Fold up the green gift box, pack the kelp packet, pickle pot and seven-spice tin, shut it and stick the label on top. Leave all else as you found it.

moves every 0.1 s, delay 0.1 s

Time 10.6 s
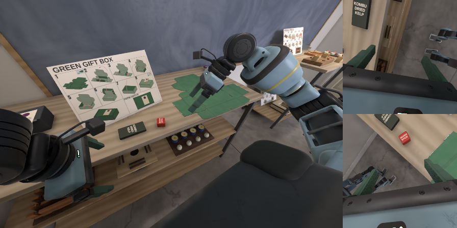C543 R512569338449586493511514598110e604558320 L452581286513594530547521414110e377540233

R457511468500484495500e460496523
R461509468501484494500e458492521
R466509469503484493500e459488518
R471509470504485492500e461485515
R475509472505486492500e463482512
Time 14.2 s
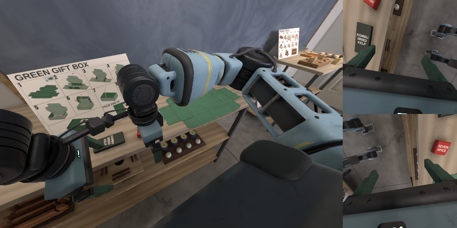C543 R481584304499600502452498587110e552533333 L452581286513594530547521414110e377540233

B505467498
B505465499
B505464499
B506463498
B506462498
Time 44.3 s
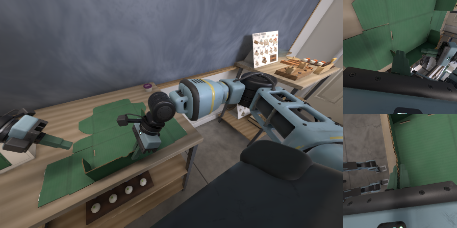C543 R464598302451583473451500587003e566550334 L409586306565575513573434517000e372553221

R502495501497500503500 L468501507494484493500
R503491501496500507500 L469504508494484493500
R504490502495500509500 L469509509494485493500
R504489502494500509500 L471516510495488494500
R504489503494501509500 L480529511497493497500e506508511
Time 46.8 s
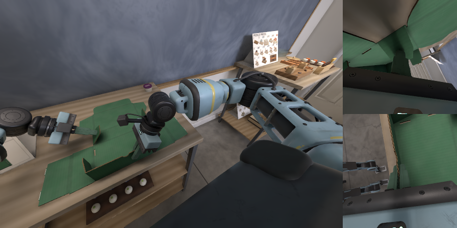C543 R464598302451583473451499587003e566549334 L419600329570564531503454589000e380559235

L505507503490488495532
L503505501490489495500
L501502500490489494500
L500501500489488494500
L500501500490489495500e498494498
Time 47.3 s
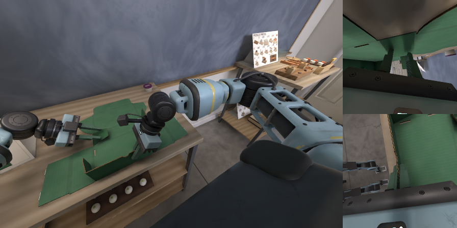C543 R464598302451583473451500587003e566550334 L420602330569564534478473594032e379559234

L500500500494494497500
hold
hold
hold
hold
L498497499500497494540
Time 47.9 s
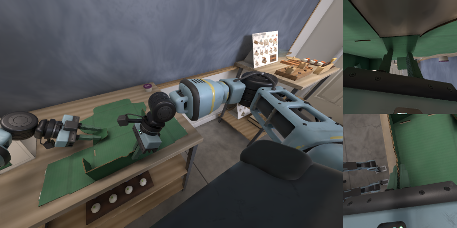C543 R464598302451583473451500587003e566550334 L420602330569564534473479594032e379558234

L495494498500495487540
L494492497499494484540
L494492497499494484540
L494495498500494484538
L494499498500494484500
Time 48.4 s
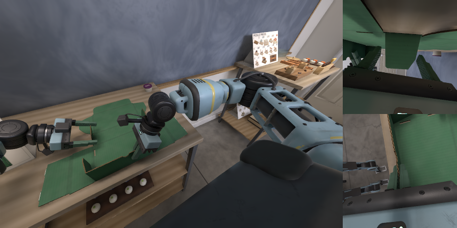C543 R464598302451583473451500587003e566550334 L418599329580544542458490590099e378565229

L494500497499495484500e502523491
L495500496499495485500e503525490
L501500492499497491500e501519486
L506498487500499497500e496509484
R500501499 L508495486e493501483
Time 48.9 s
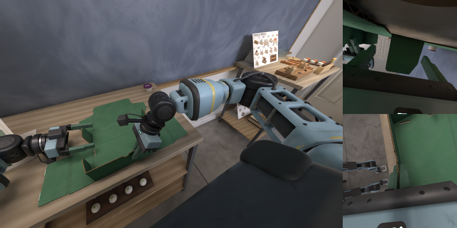C543 R464598302451583473451500587003e566549334 L417598325584528547451500587108e378575222

L508491486
L508487487
L508485487
L509486485
L511488482
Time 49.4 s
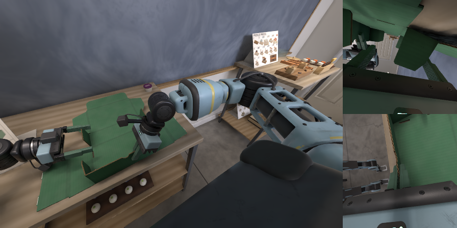C543 R464598301452583471449500586003e565550334 L421592318583528547451500587109e373572214

L513491480
L513494479500501500484
L512498481
L510501485500501499469
L508506488
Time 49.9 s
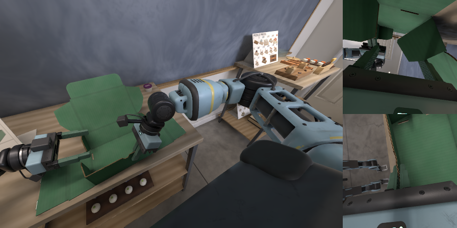C543 R464598301452583471449501586003e565550334 L426588309583527548450499587081e370571205

L507510489498501500482
R498500504499503499500 L506511491e499499494
R498500504497503498500 L505511493498500499490e499499495
R498500504 L503511494
L502509495
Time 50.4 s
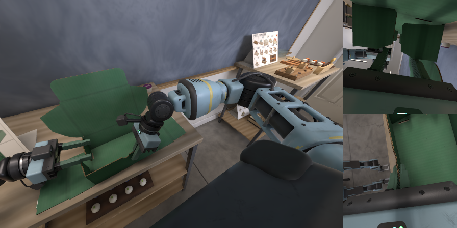C543 R464598301453583469450504586003e565550334 L429591304584527548451499587053e370571202

hold
hold
hold
R500500503500502500519
hold
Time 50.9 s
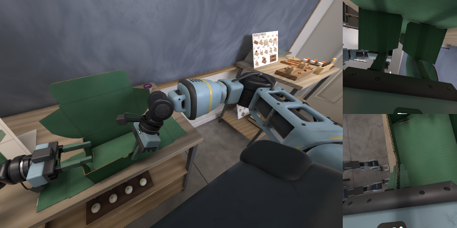C543 R464598302453583470450503587012e565550334 L429591304584527548451499587054e370571201

R499500501
hold
R504492503500501500500
R513478509500503500500
R515474511500508499540
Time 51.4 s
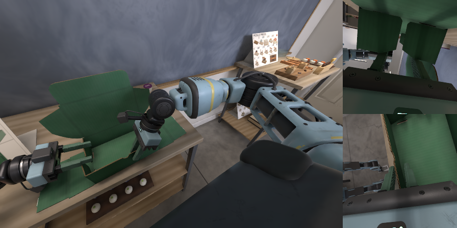C543 R466594303452583471453503588022e568548334 L430591303584527548451500587054e370571201

R511482509500513499500
R507489507500517499500
R506492507500518499500
R507494508500518499500e510489498
R507495510500518499500
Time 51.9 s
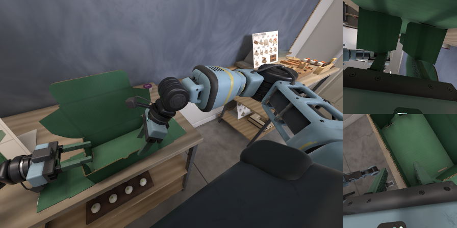C543 R471587308447584487482504598062e575542332 L429591303584527548451500587054e370571201

R507496511500519498500
R506497511500519498500
R506498511501518499500
R507499511501518499500
R507499512500518499500
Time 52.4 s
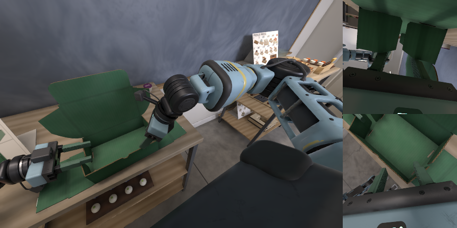C543 R475585313447585506517503599062e578539332 L429591303584527548451500587054e370571201

R506499512500518499500
R506499512500518499500e497493499
R506499511500518499500
R506500511500518499500
R507502511500518498500
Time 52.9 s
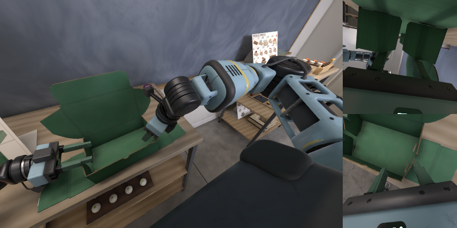C543 R479586320454586523549503587062e577538332 L429592304584527548451500587053e370572201

R505502512501519498500
R503504512501519499500
R501507510500518499500
R500509509500518499500e484500503
R498511508501518499500e480500503
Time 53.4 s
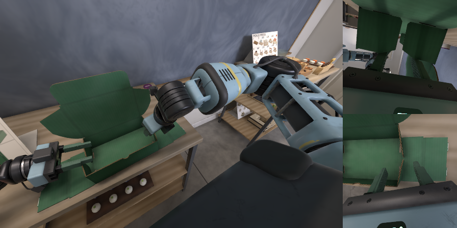C543 R480588326467586538576501564062e570537333 L429591304584527548451500587053e370571201

R496512507501517498500e478501503
R493520510500513499500
R490535516
R490537517
R492526512500500500500
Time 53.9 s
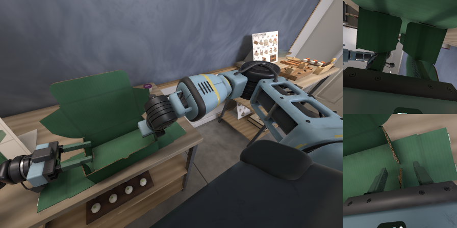C543 R477601332476587543587500549062e562544334 L429591304584527548451500587053e370571201

R494513506500500500460
R495505501500500500460
R497502499500500500460
R499500499500500500460
R500500500500500500467
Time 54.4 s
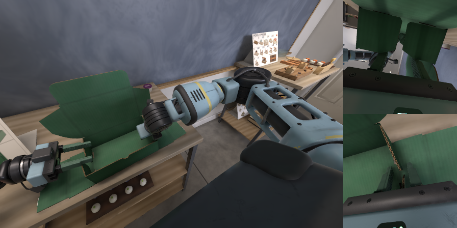C543 R475605334476587544587500549019e560546334 L429591304584527548451500587053e370571201

hold
hold
L500505500
hold
hold
R501503502e498498500 L493493496502503504500
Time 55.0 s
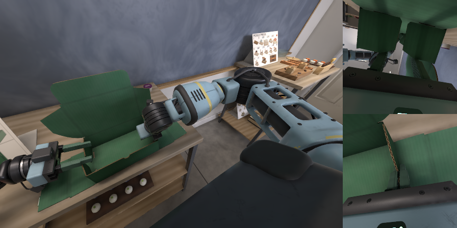C543 R474605333475587543587500549003e560546334 L429591304584527548451500587054e370571201

R501506502 L486483492505505507500
L484481493508507509500
R501507501 L486487494510509511500
L486491495511509512500
L485493495512509512460
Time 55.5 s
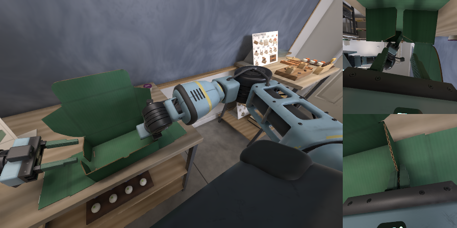C543 R474604333475587543587500549003e560546335 L422583300584535541465478591053e368566200

L484495494511510511460
L484497494511510512460
L484498494511509512469
L484499493511509512500
L484499493511509512500
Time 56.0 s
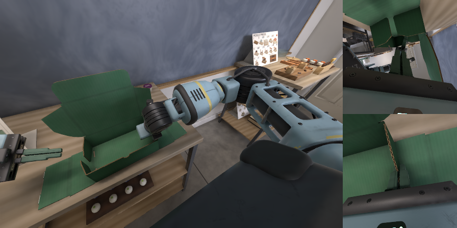C543 R474604333475587543587500549003e560546335 L413581296582545535489453587000e367564199

L484499494511509512500
L484499494511510512500
L484498494511510512500e498492498
L484499494511509512500
L483500494511509512500
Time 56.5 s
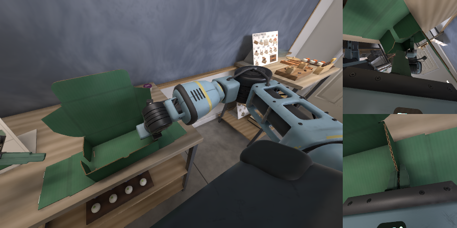C543 R474604333475587543587500549003e560545335 L404580292577556532516435575000e366561198

L484500493511509511500
L484501493511509511500
L484503494511509512500
R501507501500500500500 L484503494511509512500
R502506501497500504500 L484503494511509512500
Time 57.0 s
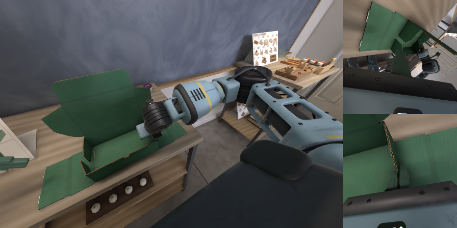C543 R474604333475587543587501549003e560546335 L395581288569565532542427554000e366559195

R502506502494501509500 L484504493510509512500
R502506502493501512500 L482504492510509511500
R502506502493501512500 L480504492509507509500
R502506501493500512500 L486503495505504506500
R502505501494500511500e523509495 L498502500
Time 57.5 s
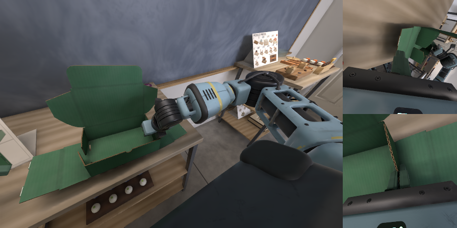C543 R475604334458584533585524548003e573550333 L386583284562571535561429535000e366559190

R501505501496501507500e513505497 L516504511
Re505502499 L532508519
L541509524
L541507524e502505521
R499506500502500496500 L532507518e502503517
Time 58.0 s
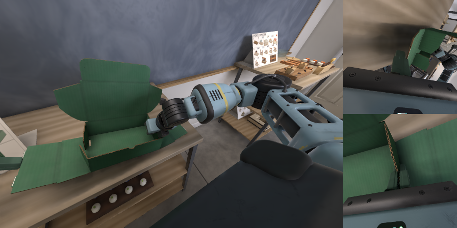C542 R476604335454583532584529546004e576550333 L401586293561571535562430535000e367561198

R498507499504499493500 L520507511
R497506498503499495500 L511504507
hold
R497505498
hold
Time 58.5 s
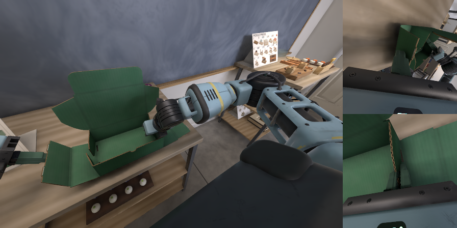C543 R476605335461585536586519548006e571549333 L406588296561571535562430535000e367562200

L502500501
R497505498501499496500 L506502504500500499500
R496505498504499491500 L510503506500500499540
R496505498506500489500 L511503507500500499540
R498505498506501489500 L512502507500500499540
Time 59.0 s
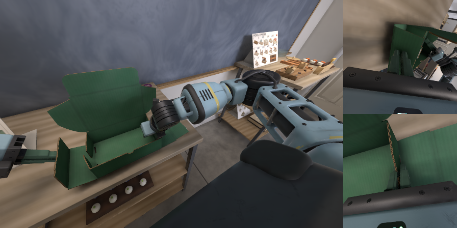C543 R475605334469586541587507550003e564548334 L410589298561571535562429535020e368563202

R499505499503501492500 L515503509500500500540
L517505510500500500535
L517504510500500501500
L517503510499500501500
L518503511498500502500
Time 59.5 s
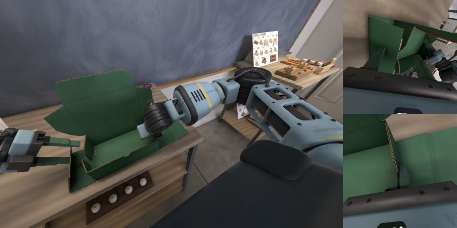C543 R474605334475586544587500549002e560547334 L419590303560572534563431536070e369564209

L518504511498500503500
L517505510498500505500
L515506509497500505500
L511508507496500506500e504494517
Re498498500 L507512505495500508492e504493515
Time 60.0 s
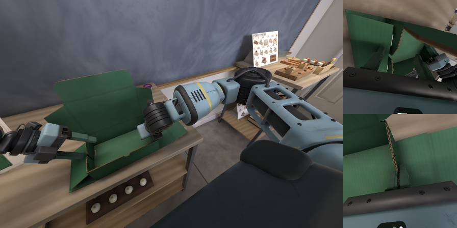C543 R474605334475586544587500549002e560547334 L426593307553579530569439539070e372563218

L503513503494500511500e505492517
L501512501492500514486
L499511500492500516500
L498509500493500516492
L497509499495499517500
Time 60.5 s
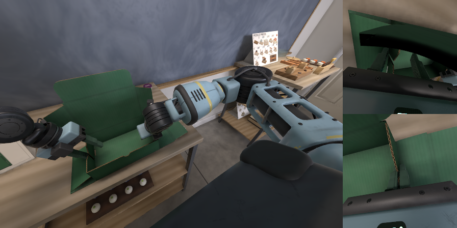C543 R474605334475586544587500549002e560546334 L427599307530594519582465545046e375557228

L497509499497499517496
L497511499497499516500
L497513499496499515496
L497514499497499514500
L498512499498499512491
